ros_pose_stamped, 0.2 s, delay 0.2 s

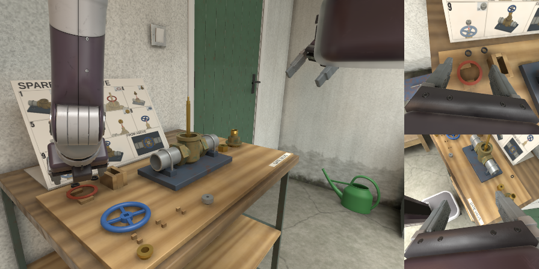R 259 -248 286, 36 58 -73, 92 -32 20, 94. L 561 287 72, 71 -25 -66, -33 -94 -1, 76. Base. Camera 46 492 297, 60 -75 -26, -78 -63 2
right_pose: {position: {x: 0.2592, y: -0.2480, z: 0.2864}, orientation: {x: -0.738, y: -0.567, z: -0.344, w: 0.127}}
right_gripper: {position: 0.0940}
left_pose: {position: {x: 0.5608, y: 0.2868, z: 0.0722}, orientation: {x: 0.898, y: -0.155, z: 0.407, w: 0.067}}
left_gripper: {position: 0.0758}
base: {forward: 0.0000, left: 0.0000, turn_left: 0.000}

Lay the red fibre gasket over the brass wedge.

right_pose: {position: {x: 0.2591, y: -0.2481, z: 0.2864}, orientation: {x: -0.738, y: -0.567, z: -0.344, w: 0.127}}
left_pose: {position: {x: 0.5665, y: 0.2829, z: 0.0451}, orientation: {x: 0.896, y: -0.154, z: 0.411, w: 0.071}}
